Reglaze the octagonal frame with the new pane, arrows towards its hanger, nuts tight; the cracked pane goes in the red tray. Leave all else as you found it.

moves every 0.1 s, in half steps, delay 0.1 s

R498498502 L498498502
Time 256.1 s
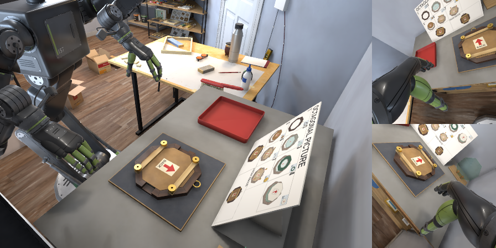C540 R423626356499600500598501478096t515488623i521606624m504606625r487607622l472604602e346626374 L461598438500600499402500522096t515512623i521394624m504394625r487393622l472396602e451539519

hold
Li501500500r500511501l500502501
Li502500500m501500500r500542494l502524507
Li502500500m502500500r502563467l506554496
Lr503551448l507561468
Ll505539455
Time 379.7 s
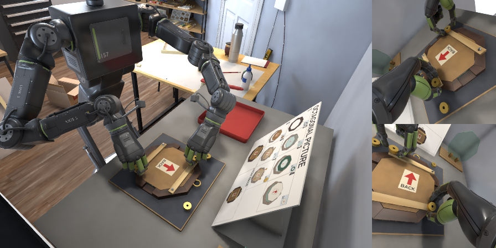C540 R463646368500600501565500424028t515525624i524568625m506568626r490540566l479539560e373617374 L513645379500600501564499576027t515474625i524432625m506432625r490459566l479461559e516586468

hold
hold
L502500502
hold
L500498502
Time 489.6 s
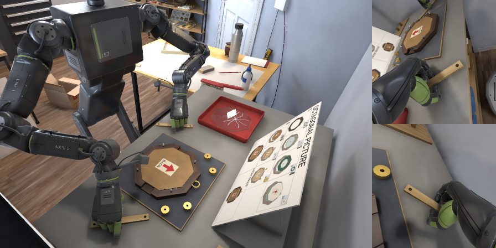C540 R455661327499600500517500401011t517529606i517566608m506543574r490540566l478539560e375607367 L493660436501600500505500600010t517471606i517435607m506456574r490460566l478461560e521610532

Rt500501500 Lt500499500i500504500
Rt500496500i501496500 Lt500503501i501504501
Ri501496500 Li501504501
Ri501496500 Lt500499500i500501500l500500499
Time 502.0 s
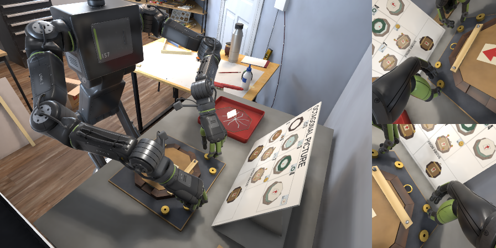C540 R505647337499600500600501490021t516531623i523567625m506567624r490540565l479539559e412596367 L525645388501600500455500589024t516471623i524433625m506432625r490459565l479461559e527588486

Rl500500501
hold
L498498502
hold
L498498502
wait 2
R498514504 L500514502
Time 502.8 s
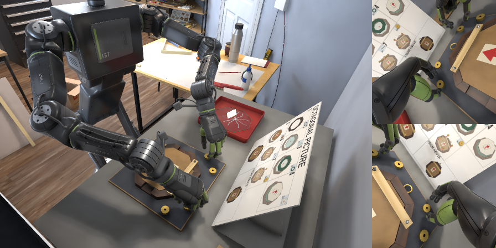C540 R505647337499600500599501490033t515523625i524571625m506571625r490540566l479539560e411596367 L525645388501600500455500589033t515477625i524429625m506430625r490460566l479461559e527588485

R497530506 L500530504
R497534508 L500534504
R497526506 L500524502
L500512502
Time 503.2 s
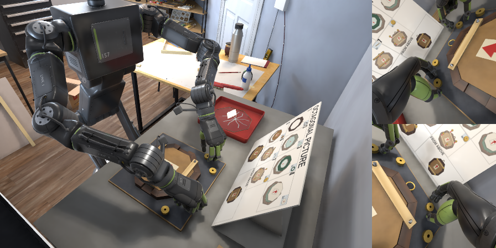C540 R505652338499600500599501490033t515523625i524571625m506571625r490540566l479539560e412598368 L525651388501600500455500589033t515477625i524429625m506429625r490460566l479461559e526591485

R500502502
hold
hold
Rt500507500i500495500m500495500 Lt500494500i500504500m500505500
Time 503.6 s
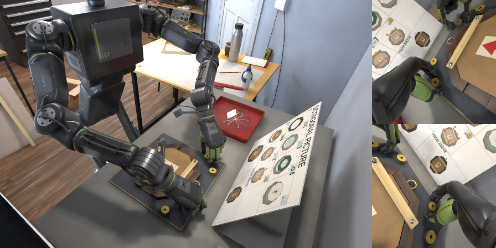C540 R505654338499600500599501490033t515523625i524571625m506571625r490540566l479539560e412599368 L525652388501600500455500589033t515477625i524429625m506429625r490460566l479461559e526592485

hold
Ri500495500m500495500 Lt500494500i500505500m500505500
Rt500505500i500495500m500495500 Lt500495500i500505500m500505500
Rt500505500i500495500m500495500 Lt500495500m500505500
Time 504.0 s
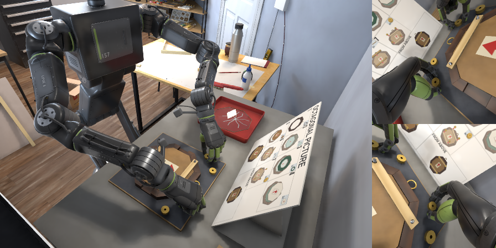C540 R505654338499600500599501490021t515529625i524565625m506566625r490540566l479539560e412599368 L525652388501600500455500589022t515471625i524434625m506435625r490460566l479461559e526592485

Rt500500499i500495500m500494500 Lt500498500i500505500m500505500
Rt500505498i499498499m500498499 Lt500496499i500502500m500502499
Rt501512496i499496498m500496497r500500498l500500498 Lt501489496i499504498m500504497r500500498l500500498
Rt502520494i498494497m500495496r500500497l501500497 Lt501482494i499506498m500506497r500500497
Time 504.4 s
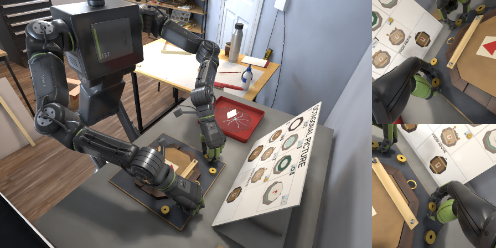C540 R505654338499600500599501490018t515529624i524563626m506563626r490540566l479539560e412599368 L525652388501600500455500589018t515470625i524436626m506437626r490460566l479461559e526592485

Ri499492498m499493497 Lt501482494i499508497m500507497l501500497
R498492504t502516495r500500497l501501497 L498494502t501484495m500508497r500500497
R498474504m500492497r500500497 L498470502i498509497r500500497l501499498
R498452504500496500500t501515495i498491497l500500498e499476490 L494446503500496500500l500500498
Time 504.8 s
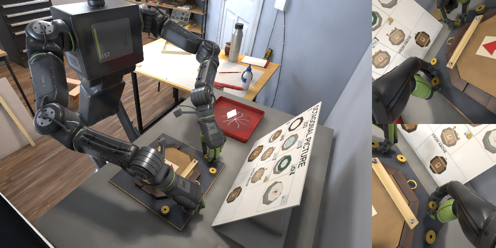C540 R504653338499600500599501490016t515533624i524563626m506563625r490540563l479540556e412599368 L525652388501600500455500589016t515468624i524436625m506437625r490460562l479461556e526592485

R489436511500478500500r500500497l500500498 L463436510500480500500r500500497l500500498
R478434520500456500500 L424442518500460500500e495482475
R467458529500432500500r500501497l500501498 L389464524500442500500r500499497l500499498e477500451
R460482534502416500500 L374486527502430500500e455522429
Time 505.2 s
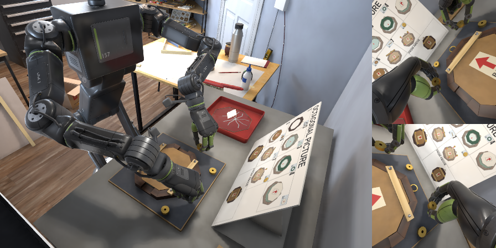C540 R502641340499600499599501512016t515532624i524563625m506563625r490540559l479540554e410594365 L515640390500600500437501578016t515468624i523436625m506438625r490460560l479460554e526588484

R458498536502410500500 L368498528502428500500e437534415
R462500534502414500500r500501498l500501498 L374500527500432500500r500499498l500499498e425534413
R471508529500434500500 L403508522500448500500e435520431
R482516522500456500500 L436518515500464500500e453510453
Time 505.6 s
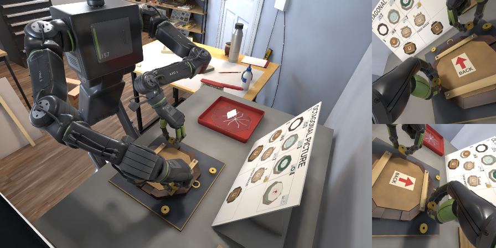C540 R493641346499600500574501568016t515532624i524563625m506563625r490541557l478541552e414591366 L488639396500600499408501539016t515468624i523436625m506438625r490459557l478459552e515593468

R491514513500478500500r499501499 L469514511502482500500r500498499l500499500e475502473
R497504508 L489506507502494500500e491498489
hold
hold
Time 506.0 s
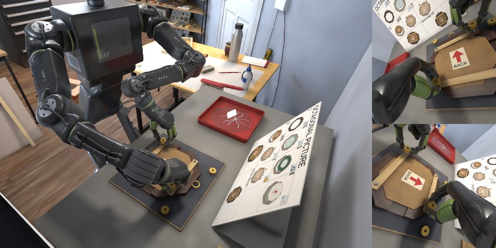C540 R492644348500600500563500577016t515532624i524563625m506563625r490542556l478541551e417591367 L483642397501600500404501527016t515468624i523436625m506438625r490457556l478458551e509594462

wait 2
R496502504500500502500 L498502504
R496508502 L498508504
R496508502 L498510504
R498506504 L500508502
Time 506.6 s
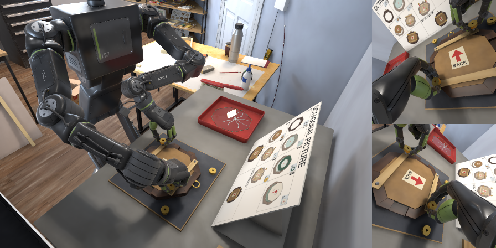C540 R491645348499600500563501577016t515532624i524563625m506563625r490542556l478542551e418591368 L482643397500600500404501528016t515468624i523436625m506438625r490457556l478458551e508595462

R500504504 L500506502
R500504504500504500500 L500504504498506500500
R500504504500528500500 L502504504500530500500
R498502504500554500500 L502502504500558500500
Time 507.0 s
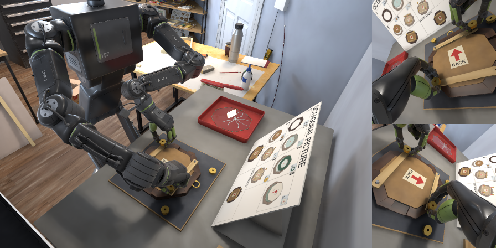C540 R491646348499600500564501577016t515532624i524563625m506563625r490542556l478542551e417592368 L482644397501600499404501529016t515468624i523436625m506438625r490457556l478458551e508595463

R498498504498576500500 L501502506500582500500e557472552
R498498504500588500500 L501502506500598500500
R498498504500592498500 L503504506500602500500e559464569
R499498506500592498500e453540509 L503504506500602500500
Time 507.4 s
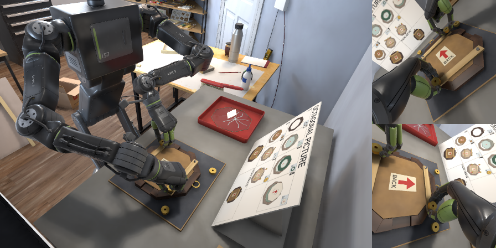C540 R491647348499600500593501536016t514532624i524563625m506563625r490542556l478542551e401599364 L483644397501600499434501575016t516468624i523436625m506438624r490457556l478458551e519590472

R499498506500588500500e481562530 L504502504500598500500
R502498504500580500500e505568543 L502502504500590502500
R502498502498574500500 L502500504500582502500e518444516
R500498502498570500500e521534530 L502500504500576502500
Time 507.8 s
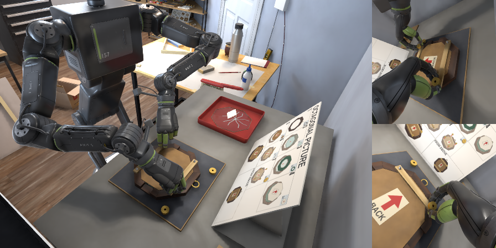C540 R491647349499600501596501474016t514532624i524562625m506563625r490542556l478542551e395609369 L483645397501600500498500600016t516468624i523436625m506438625r490457556l478458551e528581482

R500498502500562500500 L502498504500568502500
R502498502500558500500 L502498504500564500500
R502498504500556502500 L502500502500562500500
R500498504500560502500 L502498502500564500500e490558497
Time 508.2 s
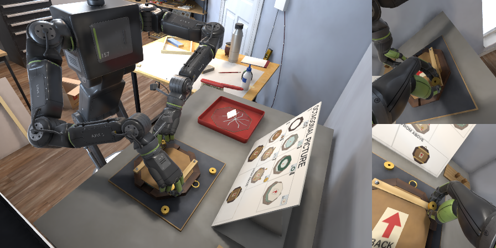C540 R491647349500600501577500436016t514532624i524562625m506563625r490542556l478542551e399615374 L483645397500600501543499590016t516468624i523436625m506438625r490457556l478458551e528572482

R502498502500568502500t503516495r500501500 L502498502498574502500e479590490
R502498502500574502500 L502498502500584502500e463590470
R502498502498570502500 L500498502500580500500
R502498502498560500500 L498498502500568500500
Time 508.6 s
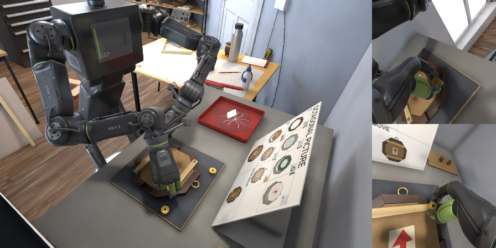C540 R492647349500600501533501406016t514532624i524562625m506563625r490543556l478542551e409617380 L484645398500600501586499551016t516468624i523436625m506438625r490457556l478458551e524587479

R500498502500542500500 L498498502500546500500
R500498502500520500500 L498498502500522500500t499484495i500509498r499500500
hold
hold
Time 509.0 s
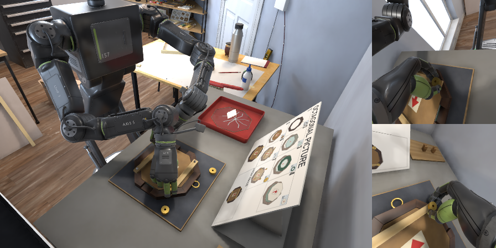C540 R492646349500600500502500400016t514532624i524562625m506563625r490543556l478542551e417617384 L483645397500600501598500518016t516468624i523436625m506438625r490457556l478458551e519589471

hold
R500496502t502508498i499496499m500496499 Lt500492498i499504499m500503499
R500494502500498500500t499500500i500499500m500499500 L500496504498498500500t501500500i500499500m500501500
R500494502500490500500t500498500i500502500m500502500 L498496504498490500500t500502500i500497500m500498500
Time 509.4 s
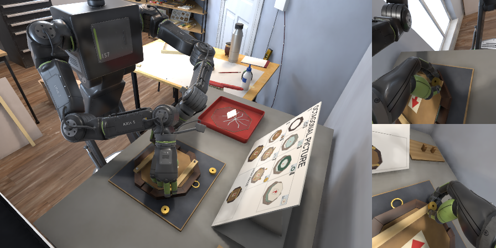C540 R492646349500600500502500400016t514531624i524562625m506563625r490543556l478542551e417617384 L483645397500600501598500518016t515469624i525437625m506438625r490457556l478458551e519589471

R500494502500478500500t500496500i500504500m500504500 L498496504500476500500t500504500i500496500m500496500
R498494502500452500500i500504500 L498496504500448498500i500496500m500496500
R496494502500428500500e439496465 L500494504500420498500i500498500m500497500
R496494502500420500500t501498500r500498503l500499503 L498494504498412500500t500502500m500498500r500501502l500501501
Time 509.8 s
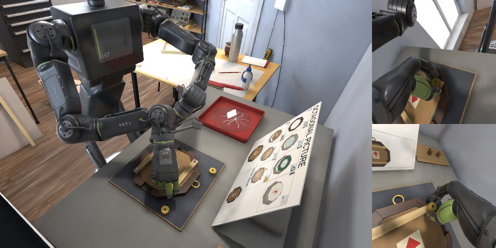C540 R492646349500600500521500402024t514527624i524566625m506567625r490543556l478542551e413617382 L483645398501600501593499537024t515473625i525433625m506434625r490457556l478458551e522589476

R496496502500424500500i500501500m500501500r500497504 L498494504498418502500r501503503l501502503
R498498502500430500500r500498506l501498506 L498498502500422502500i499500500m500499500r500502506l501502506e515498532
R500498500500430500500l500499504 L500498502500424502500m500499500r500501504l500501504
R500498500500430498500i499501500l500500503 L498498502500424500500r500500503l500500502
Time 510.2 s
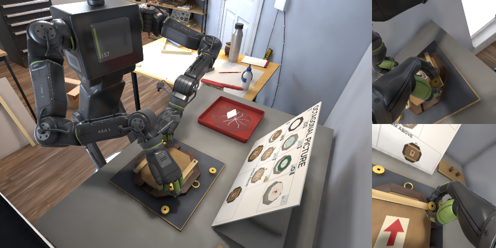C540 R491646349499600500569501428027t515526624i524567625m506568625r490540560l478540554e401615375 L483644398501600500554499584027t515474625i524432625m506432625r490460559l478460554e527587485

R498496500502430498500r500500502l500500502 L500498502500422500500r500500502l500500502
R498496502502424500500r500500502 L498498500500416500500r500500502
R498498502500414500500r500500502e503464474 L498498502500404500500r500500502
R498498500500408498500r500500502l501500501 L498498500500396498500r500500502l501500501
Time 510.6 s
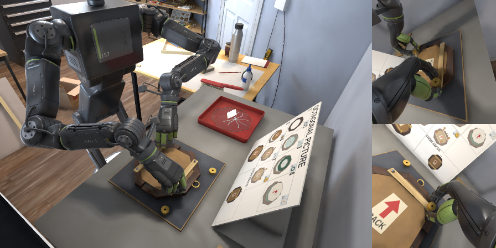C540 R491646349498600500596502473028t515526624i523568625m506568625r490540564l478539558e396611370 L483644398500600501499499600028t515475625i524432625m506432625r490460563l478460558e526591486

R498496498500406498500l501500501 L500498500500394498500r500500502
R500496502502404500500 L498496500500394498500
R500498502500410500500 L500498500500400498500r500500501l500501501e433532432
R502500504500416500500 L500502502500406500500
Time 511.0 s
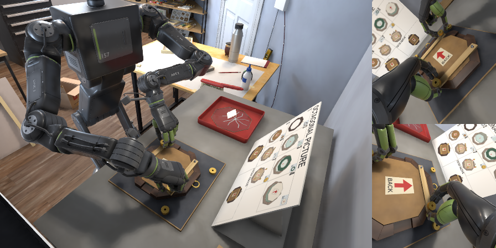C540 R491646348498600500591501541028t515526624i523568625m506568625r490540566l479539559e404603367 L483644397500600499430500571028t515475625i524432625m506432625r490460565l479460559e515601474

R502500504500436500500 L498502504502430500500
R500498504500468500500 L497500506502466498500
R496496504498492500500 L500498504
hold
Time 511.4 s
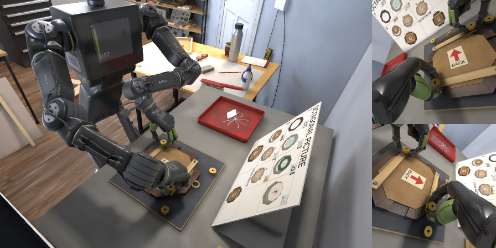C540 R492646348499600501564500577028t515526624i523568625m506568625r490540566l479539559e419595370 L483644397500600499404501529028t515475625i524432625m506432625r490460566l478461559e505605466

R498498504
hold
Rt500505500i500496500m500495500 Lt500494500i500505500m500505500
hold
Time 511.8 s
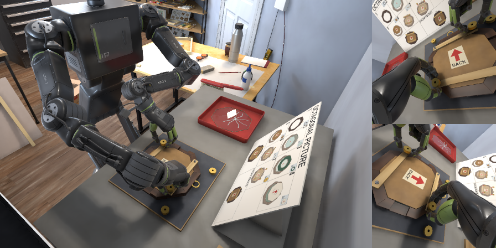C540 R491646348499600500564501577028t515526624i523568625m506568625r490540566l479539559e418595369 L483644397501600500404501529028t515475625i524432625m506432625r490460566l478461559e505605465

Ri500495500m500495500 Li500505500m500505500
Rt500504500i500495500m500499500 Lt500500499i500505500m500505500
Rt500499500i500495500 Li500505500m500501500
Rt501504499i500499499m500497499 Lt500498500i500501500
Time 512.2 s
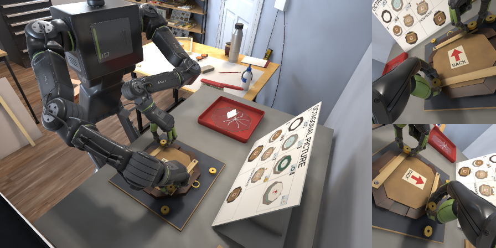C540 R491646348499600500564501577020t515529624i524564626m506564626r490540566l479539559e418595369 L483644397501600500404501529019t515471625i524437626m506436626r490460566l478461559e505605465

Rt501510497i499497498m500494497r500500498l500500498 Lt500491498i499502499m500504498r500500499l500500499
Rm500494498r500500497 Lt501485496i499504498m500507497r500500497l501500497
R500498502500514500500t501510497i499495499l501500497 L498500504500514500500t501487496i499505498e515490508
R500498504500540500500t501510497m499494498r500500497 L500500504500542500500t501488497r500500497l501499497
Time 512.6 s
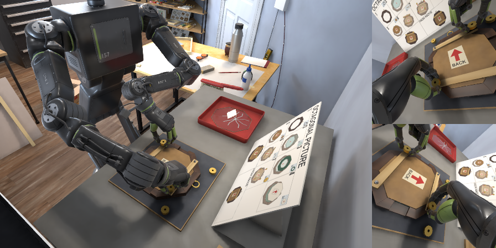C540 R491646348499600500565501576018t515531624i523564625m507564625r490540564l479539557e418595369 L483645397501600500405501530017t515469624i524438625m507436626r490460564l479461558e505605465

R500498504500568500500r500500497l501501498 L502500504500572500500i499506498r500500497l501499497
R500498504500588500500t501512497i499494498m499494498l500500498 L502500504500596500500t500488497m499507497
R500498504500598500500t501514496i499493498m500493497r500500497l500500498 L502500504500608500500t500485496i499507498m499508497r500500497l500500498e571462572
R500498504500600498500t502515496i499492498m500492497l500500498e443538506 L502500504500610502500t500483495m499509497l500500498
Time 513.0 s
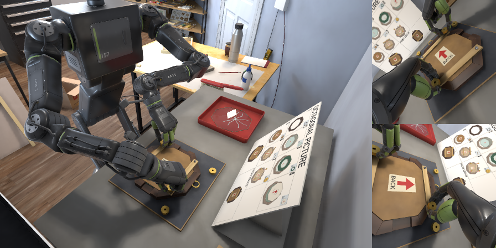C540 R491647349498600500595502533017t515532624i524563625m506563625r490540561l479540555e404603368 L483645397501600500437501577016t516469624i523439625m506437625r490460561l479460554e515601474

R502498504500598498500r500501497l500501498 L502500504500606502500r500499497l500500498
R502498502500588498500l500501498 L502500504500596500500i499508498l500499498e538450538
R502498502500580500500t502515495r500501498 L504502504500590500500r500499498
R502498502500576500500 L504502502500584502500
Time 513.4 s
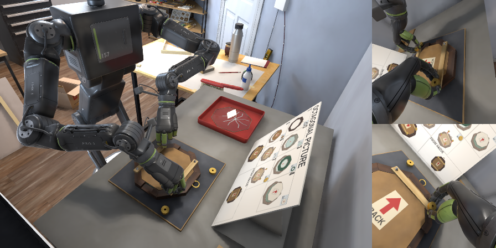C540 R491646349500600500594500466016t515531624i524562625m506562625r490541558l478541552e395610370 L483645398502600501507499600016t516468624i524439625m505437625r490459558l479460552e526591485

R502498502500572500500m500493497r500501499l500501499 L504502502500576502500
R502498502500568500500 L504500500500572502500r499499499l500499499
R502498502500568502500 L504500500500574500500
R502498502500572502500r499501499 L504500500500578500500
